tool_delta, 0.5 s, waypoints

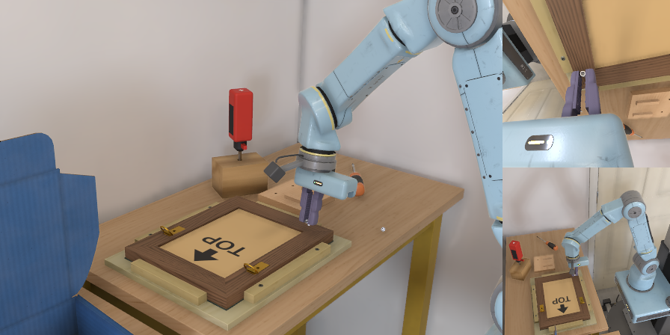R 108 483 1003, -11 99 -13, -75 0 66, 7. Camera 543, 1 37 93, 100 -2 0

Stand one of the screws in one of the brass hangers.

R623496526511563475493
